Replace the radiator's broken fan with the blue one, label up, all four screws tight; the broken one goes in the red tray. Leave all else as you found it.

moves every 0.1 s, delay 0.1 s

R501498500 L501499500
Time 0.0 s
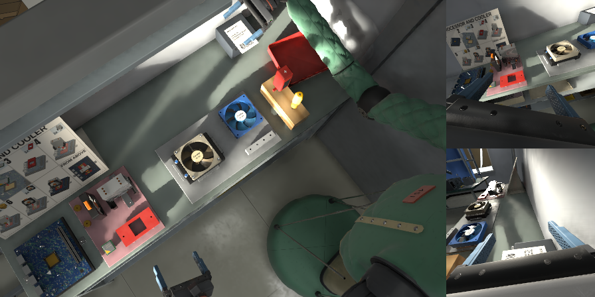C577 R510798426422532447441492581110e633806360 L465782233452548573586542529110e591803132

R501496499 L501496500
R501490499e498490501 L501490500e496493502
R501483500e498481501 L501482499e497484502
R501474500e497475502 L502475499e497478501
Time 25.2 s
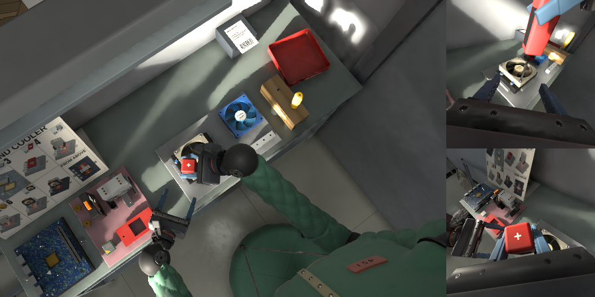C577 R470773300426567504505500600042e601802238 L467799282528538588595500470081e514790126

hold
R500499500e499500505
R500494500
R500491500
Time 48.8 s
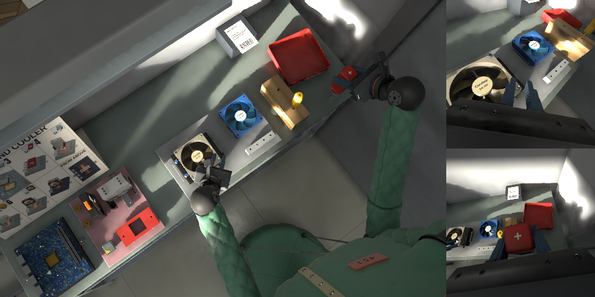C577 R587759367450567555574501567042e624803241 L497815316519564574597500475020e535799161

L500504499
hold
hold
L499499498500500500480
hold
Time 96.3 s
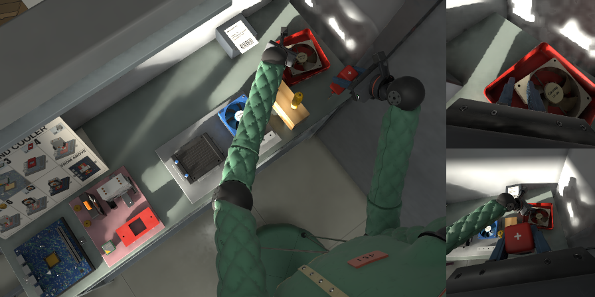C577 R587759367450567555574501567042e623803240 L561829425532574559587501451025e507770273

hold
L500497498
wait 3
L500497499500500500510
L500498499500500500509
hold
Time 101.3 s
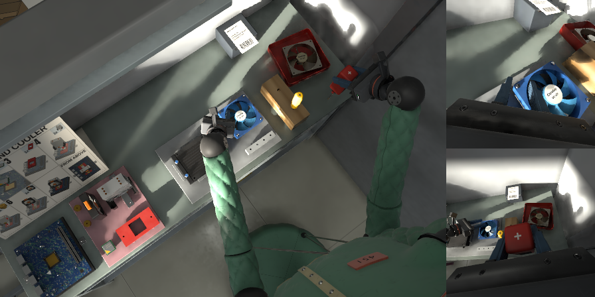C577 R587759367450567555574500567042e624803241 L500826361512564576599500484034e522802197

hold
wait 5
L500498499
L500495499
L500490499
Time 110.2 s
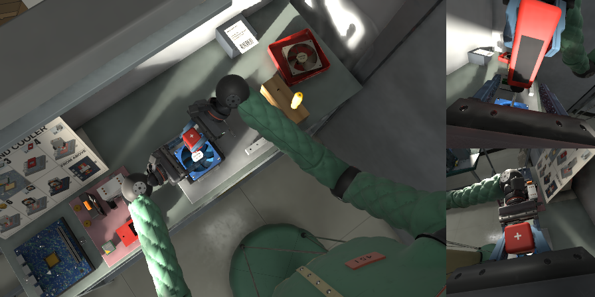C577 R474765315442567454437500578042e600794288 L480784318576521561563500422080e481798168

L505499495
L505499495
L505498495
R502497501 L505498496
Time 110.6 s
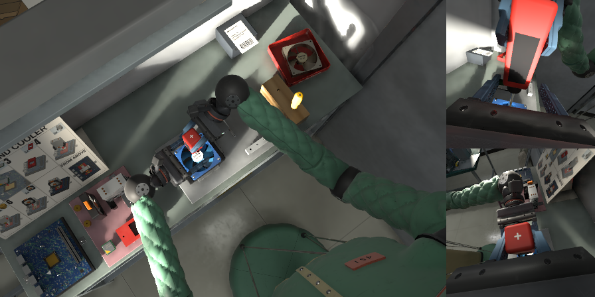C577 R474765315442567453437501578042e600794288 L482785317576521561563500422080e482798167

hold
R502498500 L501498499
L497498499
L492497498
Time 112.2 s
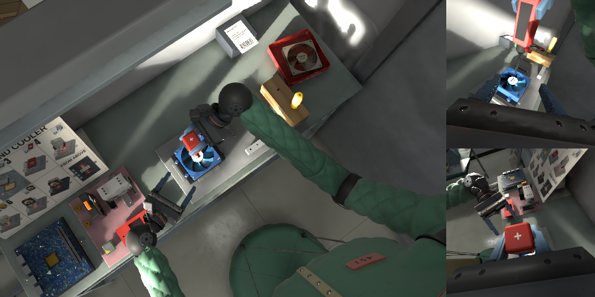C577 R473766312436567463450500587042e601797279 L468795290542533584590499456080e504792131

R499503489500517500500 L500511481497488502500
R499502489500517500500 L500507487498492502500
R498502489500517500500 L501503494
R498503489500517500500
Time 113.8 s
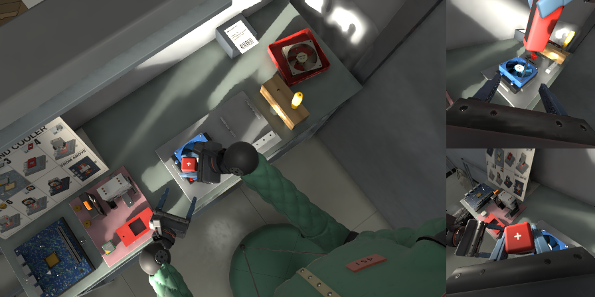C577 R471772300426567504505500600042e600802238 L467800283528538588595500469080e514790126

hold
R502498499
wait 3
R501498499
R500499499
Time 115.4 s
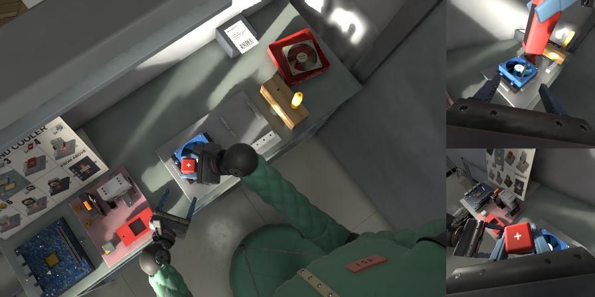C577 R471773299426567504505500600042e600802237 L467800283528538588595500469080e514790126

R502505500
R501506500
hold
hold
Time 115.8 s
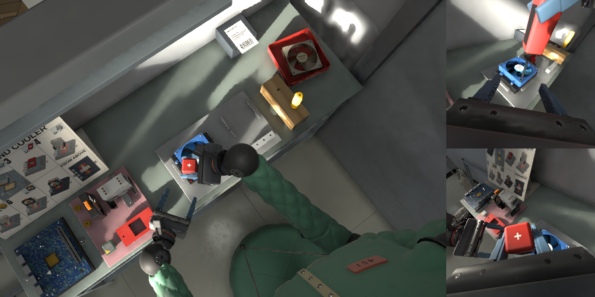C577 R471773299426567504505500600042e601802237 L467800283528538588595500469080e514790126

hold
hold
hold
hold
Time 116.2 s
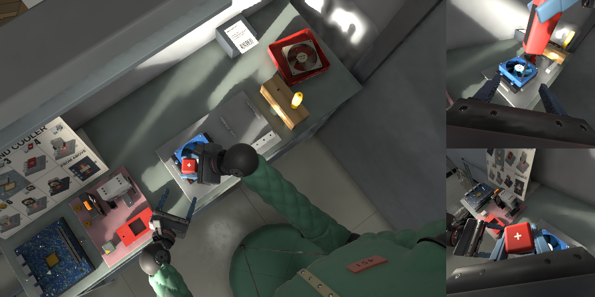C577 R471774299426567504505500600042e601802237 L467800283528538588595500469080e514790126

hold
hold
R501505500
hold
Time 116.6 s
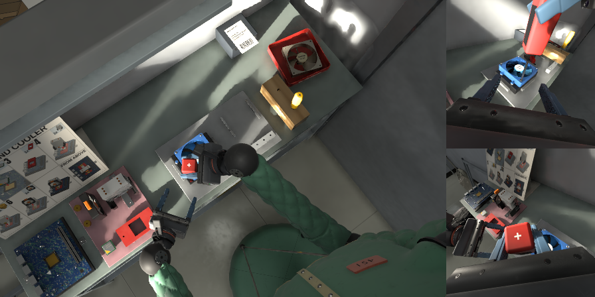C577 R471774299426567504505500600042e601802237 L467800283528538588595500469080e514790126

R501505500
hold
R501505500
hold
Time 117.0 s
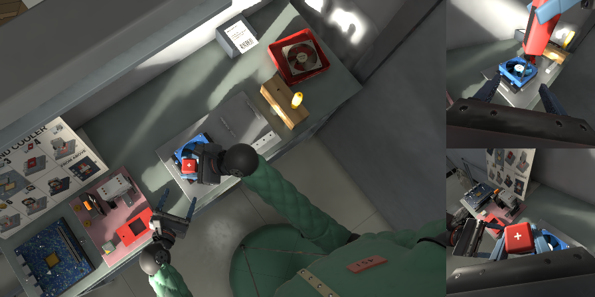C577 R471774299426567504505500600042e601802237 L467800283528538588595500469080e514790126

R501505500
hold
R501505500
hold
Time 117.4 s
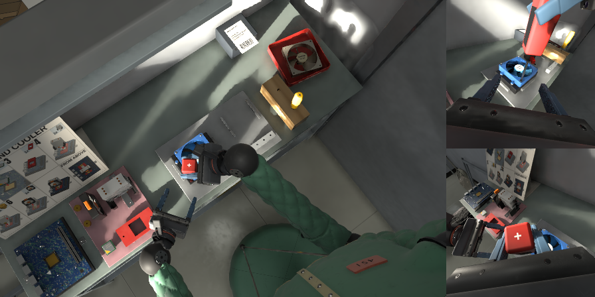C577 R471774299426567504505500600042e601802237 L467800283528538588595500469080e514790126

R501505500
hold
R501505500
hold
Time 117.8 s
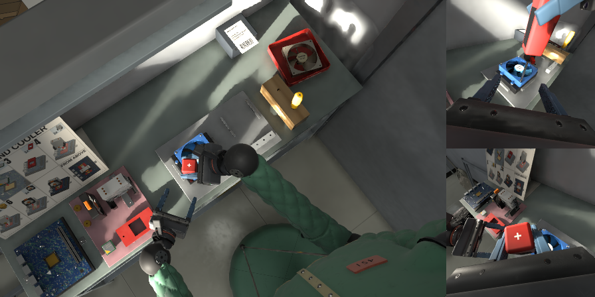C577 R471774299426567504505500600042e601802237 L467800283528538588595500469080e514790126

R501505500
hold
hold
R501505500
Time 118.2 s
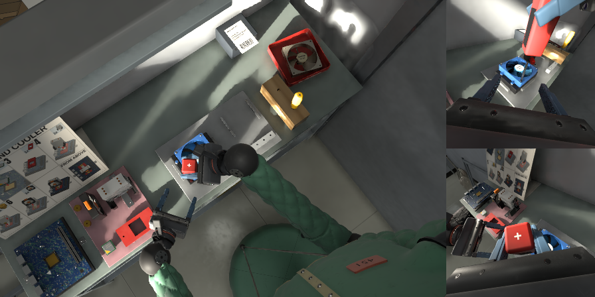C577 R471775299426567504505500600042e601802237 L467800283528538588595500469080e514790126

hold
hold
hold
hold
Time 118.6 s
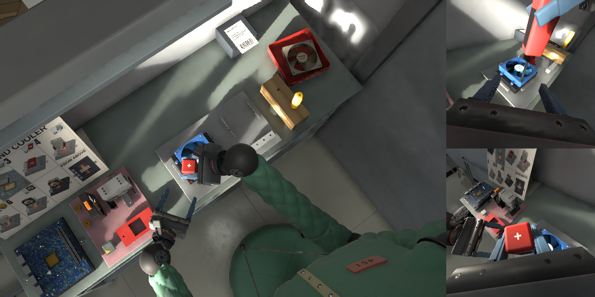C577 R471775299426567503504499600042e601802237 L467800283528538588595500469080e514790126

hold
hold
hold
R501503500500501500500
R501500500500499500500
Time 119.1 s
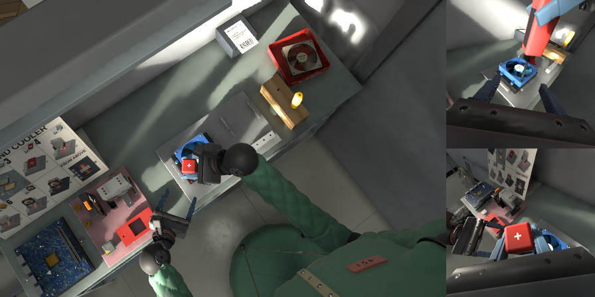C577 R471775299426567503503500600042e601802238 L467800283528538588595500469080e514790126

R501498500500497500500
R501497499500497500500
R502494499500498500500
R502492499
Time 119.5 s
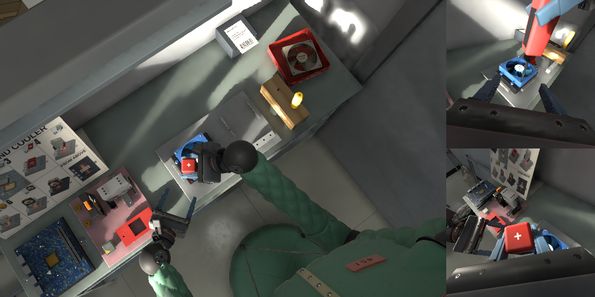C577 R470774299426567500500500600042e601802239 L467800283528538588595500469080e514790126

R502491500500501500500
R502492502500503500500
R503492511500504500500e495499506
R505492523500504500500e495499514
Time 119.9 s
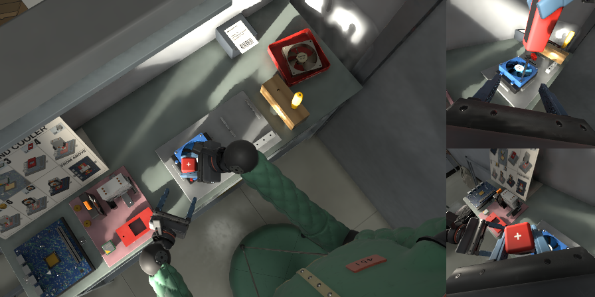C577 R471772300426567501502500600042e600802239 L467800283528538588595500469080e514790126

R507494537500503501500e494499523
R508496547e494499531
R509498551e495499536
R509498549501500500500
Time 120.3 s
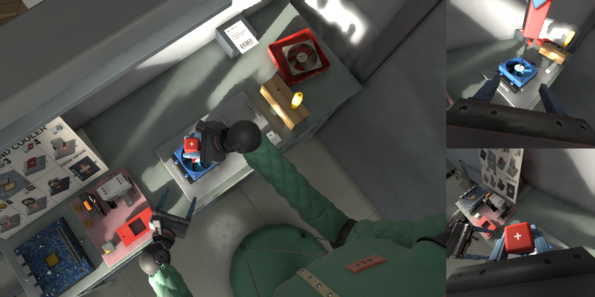C577 R473770317426567504505500600042e598801248 L467800283528538588595500469080e514790126

R508499545
R507500536
R506502524
R504501512
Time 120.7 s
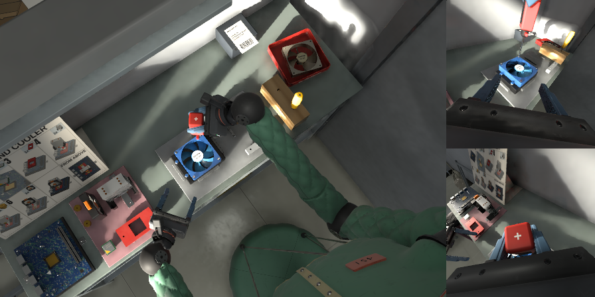C577 R476771334426567504505500600042e597800261 L467800283528538588595500469080e514790125

hold
hold
hold
R501499500
R502500500
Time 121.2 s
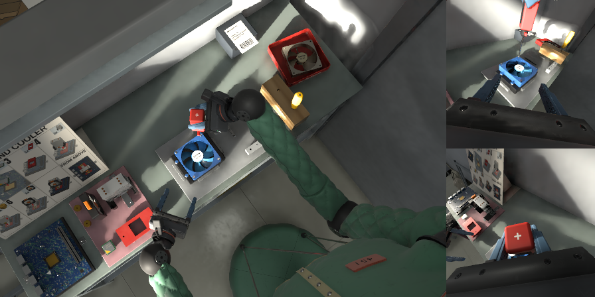C577 R476772336426567504505500600042e597800262 L467800283528538588595500469080e514790125

R502501500
R502501499
R502502499
R502501499
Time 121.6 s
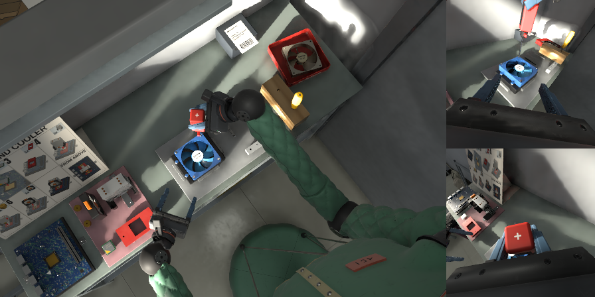C577 R476773336426567504505500600042e598800262 L467800283528538588595500469080e514790125

R501500500
hold
hold
hold
R502502500
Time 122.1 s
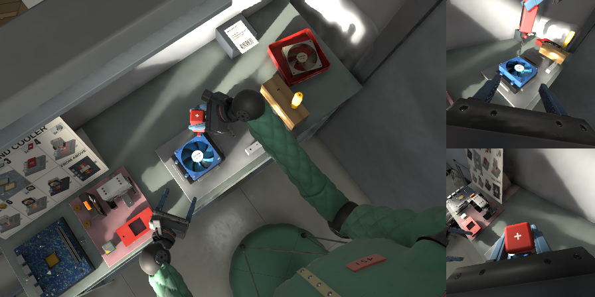C577 R476774336426567504505500600042e598800262 L467800283528538588595500469080e514790126

R502504500e504500502
R502506500
hold
hold
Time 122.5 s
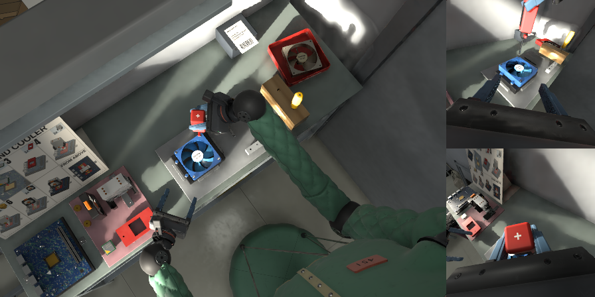C577 R477774336425567504505500600042e599800262 L467800283528538588595500469080e514790126

hold
R500506500
hold
hold
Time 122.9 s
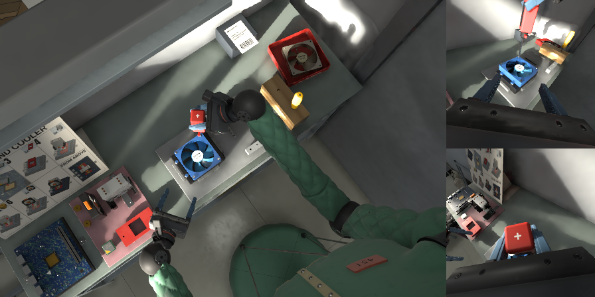C577 R476774336426567504505500600042e599800262 L467800283528538588595500469080e514790126

R501506500
hold
hold
hold
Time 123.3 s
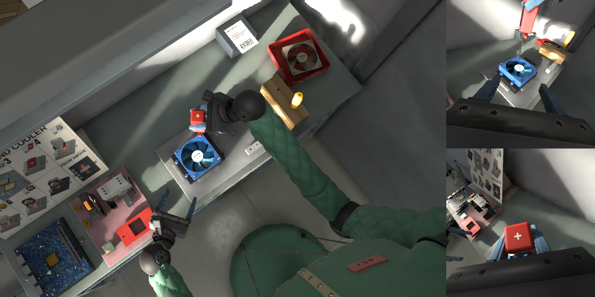C577 R476774336426567504505500600042e599800262 L467800283528538588595500469080e514790126

hold
hold
hold
R501505500
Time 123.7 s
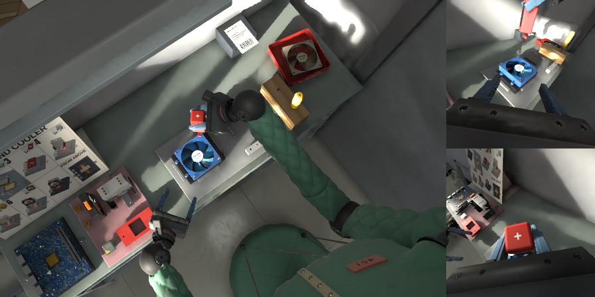C577 R476774336426567504505500600042e599800262 L467800283528538588595500469080e514790126

hold
R501505500
hold
R501505500
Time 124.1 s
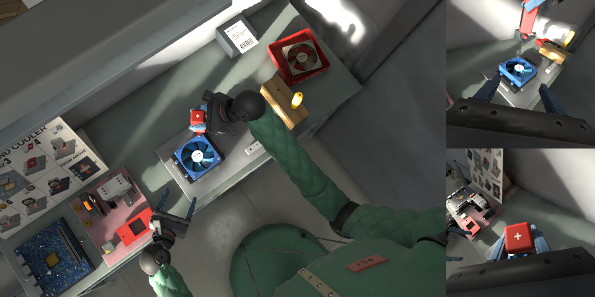C577 R476774336426567504505500600042e599800262 L467800283528538588595500469080e514790126

hold
R501505500
hold
R501505500
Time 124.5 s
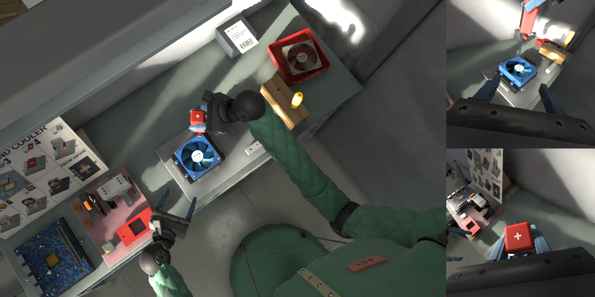C577 R476774336426567504505500600042e599800262 L467800283528538588595500469080e514790126

hold
R501505500
hold
hold
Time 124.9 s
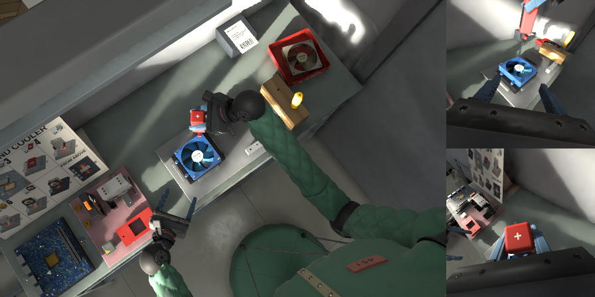C577 R476775336426567503504500600042e599800262 L467800283528538588595500469080e514790126

hold
R501506501
hold
hold
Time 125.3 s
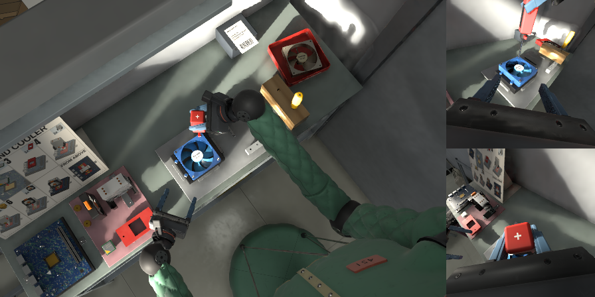C577 R476775336426567503503499600042e599800263 L467800283528538588595500469080e514790126

hold
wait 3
R501503500500500500500
R501500500500498500500
R501498499500497500500
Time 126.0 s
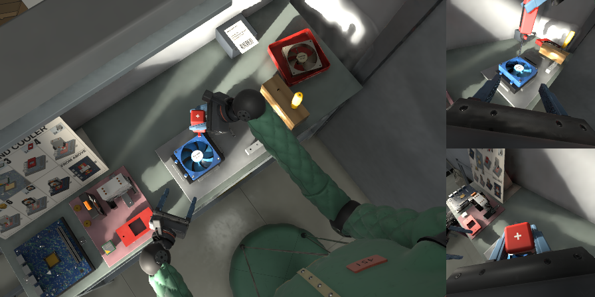C577 R476775336426567502503500600042e599800263 L467800283528538588595500469080e514790126

R501497499500497500500
R501494499
R502492499
R502491499501501500500
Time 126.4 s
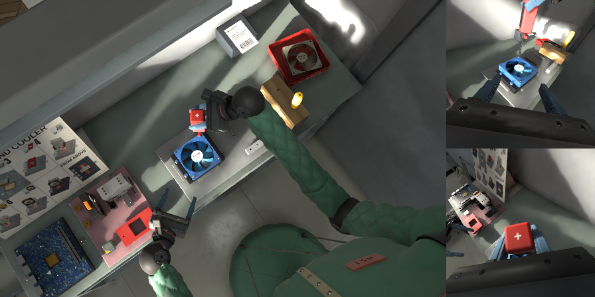C577 R476774336426567500500500600042e599800265 L467800283528538588595500469080e514790126

R500492498500502500500
R493491494500504500500
R484492488500504500500
R473494479e479497490
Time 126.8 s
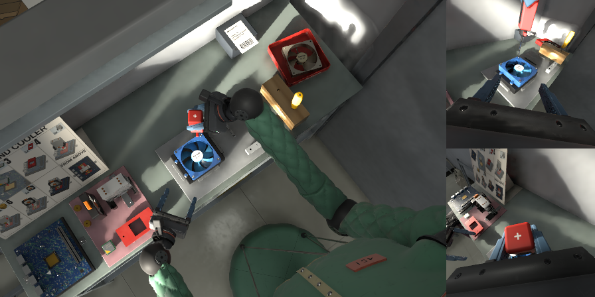C577 R474771334426567503504500600042e597800264 L467800283528538588595500469080e514790125

R465496472500501501500e479497491
R466499473e485497499
R470500476e493497509
R482501484500500500500e497498510
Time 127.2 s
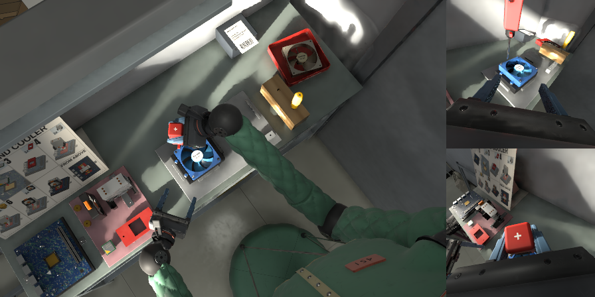C577 R459771324426567504505500600042e589799260 L467800283528538588595500469080e514790125

R491502491e497499504
R498501496
hold
hold
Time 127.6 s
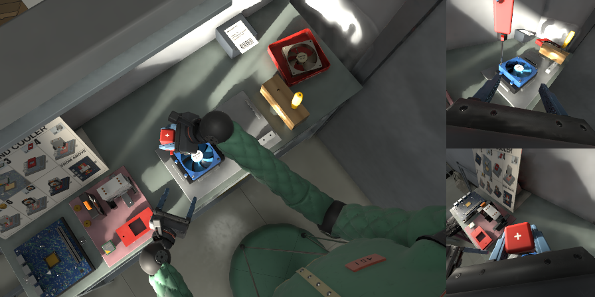C577 R455772321426567504505500600042e588798262 L467800283528538588595500469080e515790126

R502499500
R501500501
R502501501
R502501500
R502502499
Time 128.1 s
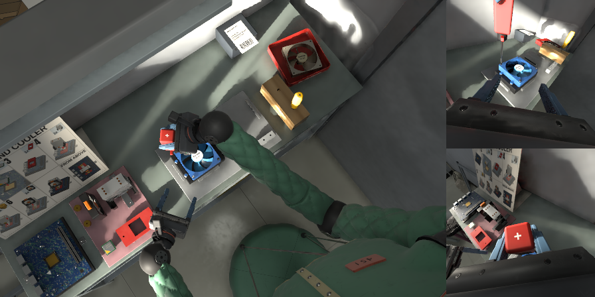C577 R455772321426567504505500600042e589798262 L467800283528538588595500469080e514790126

R502501499
R502500499
hold
hold
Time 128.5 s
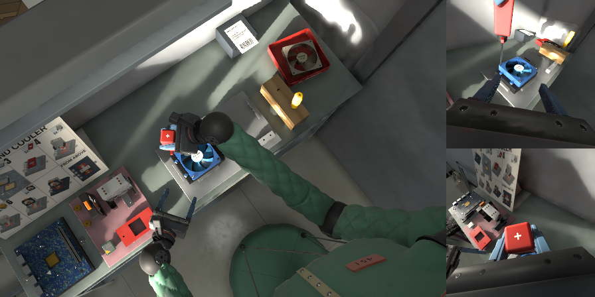C577 R455773321426567504505499600042e589799261 L467800283528538588595500469080e514790125

R501502500
R501505500
R501506500
hold
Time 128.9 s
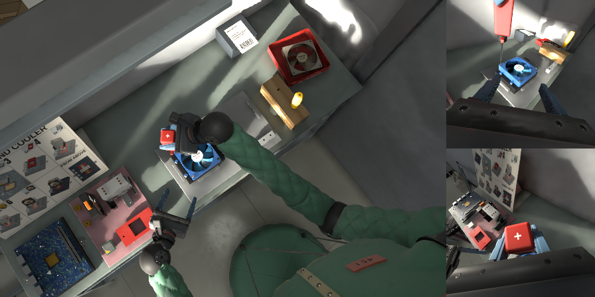C577 R455773321426567504505499600042e589799261 L467800283528538588595500469080e514790126

hold
hold
R500506500
hold
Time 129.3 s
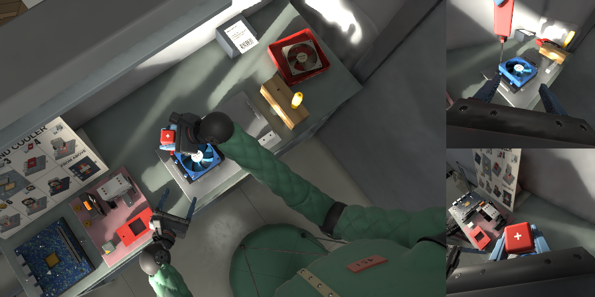C577 R455773321426567504505500600042e589799261 L467800283528538588595500469080e514790126

hold
hold
hold
hold
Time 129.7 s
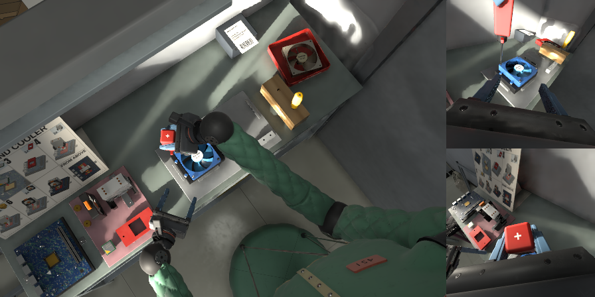C577 R455774321426567504505500600042e589799261 L467800283528538588595500469080e514790126

hold
R501505500
hold
R501505500
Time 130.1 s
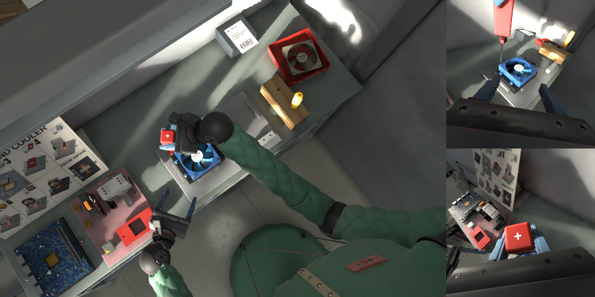C577 R455774321426567504505500600042e589799261 L467800283528538588595500469080e514790126

hold
R501505500
hold
R501505500
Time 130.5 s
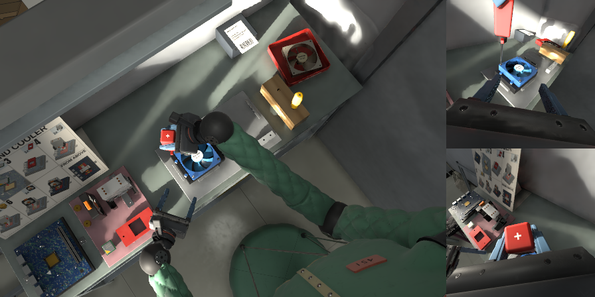C577 R455774321426567504505500600042e589799261 L467800283528538588595500469080e514790126

hold
R501505500
hold
R501505500
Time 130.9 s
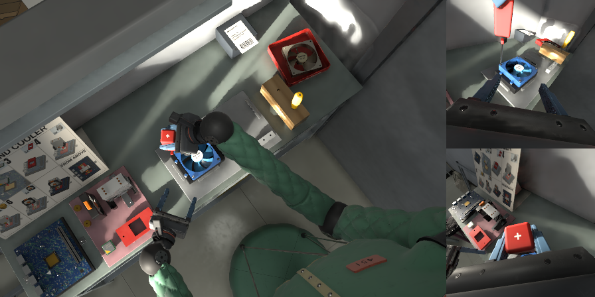C577 R455774321426567504505500600042e589799261 L467800283528538588595500469080e514790126

hold
hold
R501505500
hold
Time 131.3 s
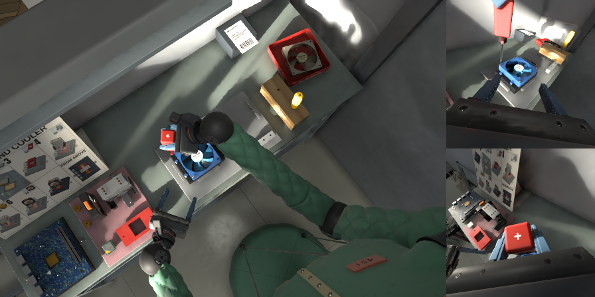C577 R455775321426567504505500600042e589799261 L467800283528538588595500469080e514790126

hold
R501505500
hold
hold
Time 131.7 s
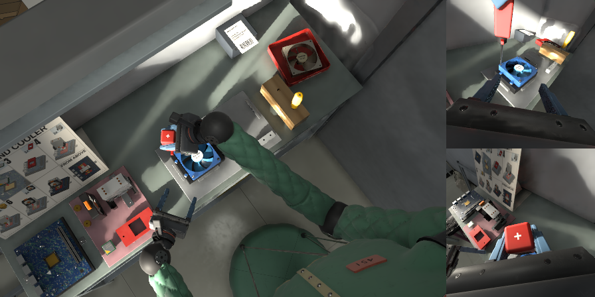C577 R455775321426567504504500600042e589799261 L467800283528538588595500469080e514790126

hold
hold
hold
R501506501
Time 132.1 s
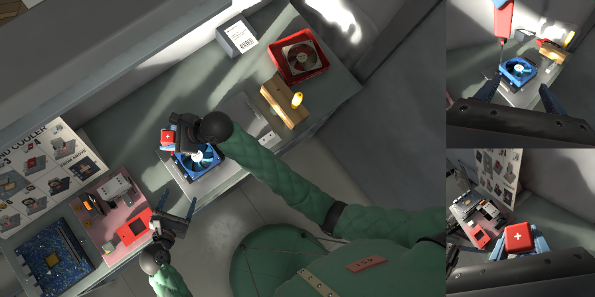C577 R455775321426567503503499600042e590799262 L467800283528538588595500469080e514790126

hold
hold
R501503500500500500500
R501500499500498500500
R501498499500497499500
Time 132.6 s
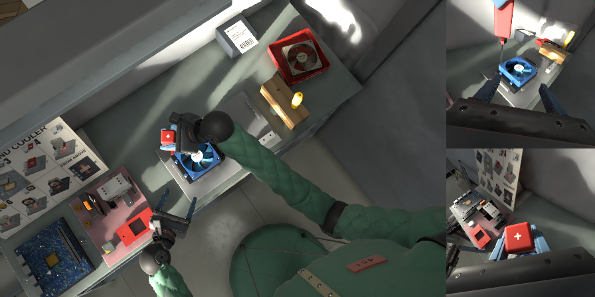C577 R455775321425567502503500600042e590799262 L467800283528538588595500469080e514790126

R501496499500497499500
R501494499500498500500
R502491499
R502490499500501500500
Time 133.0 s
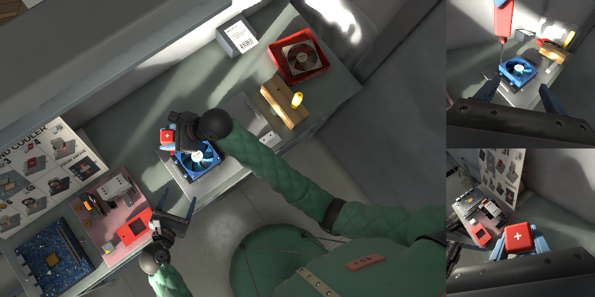C577 R455774321426567499499500600042e589798264 L467800283528538588595500469080e514790126

R504491500500503500500
R513492499500504500500e505501497
R525492497500504501500e513504489
R538494494500503501500e513506469
